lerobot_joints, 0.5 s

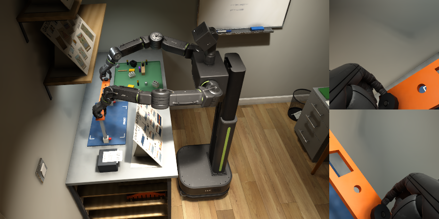R joints 103 29 -110 58 96 -50 17, 712 -199 253, -2 -2 -100, 97 23 -2, 23, tips 12 15 104, 13 64 105, 6 36 62, -8 33 54, -18 33 49. L joints 105 19 -117 56 87 -55 51, 721 158 252, -2 0 -100, -99 -16 2, 23, tips 13 -15 104, 13 -64 105, 5 -36 62, -8 -33 53, -18 -33 48. Torso joints 759. Base. Camera 412 1325 1386, -5 -72 -69, -100 8 -2
{"right_j1.pos": 103.0, "right_j2.pos": 28.7, "right_j3.pos": -110.0, "right_j4.pos": 57.8, "right_j5.pos": 96.4, "right_j6.pos": -50.2, "right_j7.pos": 16.9, "right_grip.pos": 29, "right_thumb_x.pos": 12.4, "right_thumb_y.pos": 14.7, "right_thumb_z.pos": 104.2, "right_index_x.pos": 12.5, "right_index_y.pos": 64.1, "right_index_z.pos": 105.4, "right_middle_x.pos": 5.6, "right_middle_y.pos": 36.4, "right_middle_z.pos": 62.0, "right_ring_x.pos": -8.1, "right_ring_y.pos": 33.5, "right_ring_z.pos": 53.6, "right_little_x.pos": -17.7, "right_little_y.pos": 33.2, "right_little_z.pos": 49.1, "left_j1.pos": 105.4, "left_j2.pos": 18.9, "left_j3.pos": -116.9, "left_j4.pos": 55.7, "left_j5.pos": 87.0, "left_j6.pos": -55.3, "left_j7.pos": 51.1, "left_grip.pos": 28, "left_thumb_x.pos": 13.2, "left_thumb_y.pos": -14.6, "left_thumb_z.pos": 104.4, "left_index_x.pos": 12.6, "left_index_y.pos": -63.6, "left_index_z.pos": 105.5, "left_middle_x.pos": 5.4, "left_middle_y.pos": -36.4, "left_middle_z.pos": 61.9, "left_ring_x.pos": -8.1, "left_ring_y.pos": -33.1, "left_ring_z.pos": 53.4, "left_little_x.pos": -17.7, "left_little_y.pos": -32.6, "left_little_z.pos": 48.1, "t1.pos": 758.8, "forward.pos": 0.0, "left.pos": 0.0, "turn_left.pos": 0.0}

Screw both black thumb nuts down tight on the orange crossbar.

{"right_j1.pos": 93.6, "right_j2.pos": 22.7, "right_j3.pos": -90.9, "right_j4.pos": 32.7, "right_j5.pos": 115.6, "right_j6.pos": -64.6, "right_j7.pos": -43.7, "right_grip.pos": 18, "right_thumb_x.pos": 12.5, "right_thumb_y.pos": 19.7, "right_thumb_z.pos": 104.2, "right_index_x.pos": 12.5, "right_index_y.pos": 57.5, "right_index_z.pos": 105.4, "right_middle_x.pos": 5.6, "right_middle_y.pos": 36.5, "right_middle_z.pos": 62.1, "right_ring_x.pos": -8.2, "right_ring_y.pos": 33.5, "right_ring_z.pos": 54.4, "right_little_x.pos": -17.5, "right_little_y.pos": 33.3, "right_little_z.pos": 49.3, "left_j1.pos": 103.3, "left_j2.pos": 5.9, "left_j3.pos": -120.2, "left_j4.pos": 40.0, "left_j5.pos": 84.1, "left_j6.pos": -74.0, "left_j7.pos": 80.6, "left_grip.pos": 17, "left_thumb_x.pos": 12.5, "left_thumb_y.pos": -21.1, "left_thumb_z.pos": 104.4, "left_index_x.pos": 12.6, "left_index_y.pos": -56.4, "left_index_z.pos": 105.5, "left_middle_x.pos": 5.4, "left_middle_y.pos": -36.5, "left_middle_z.pos": 61.5, "left_ring_x.pos": -8.1, "left_ring_y.pos": -34.1, "left_ring_z.pos": 55.4, "left_little_x.pos": -17.7, "left_little_y.pos": -32.6, "left_little_z.pos": 50.1, "t1.pos": 758.8, "forward.pos": -0.1, "left.pos": -0.2, "turn_left.pos": 0.0}
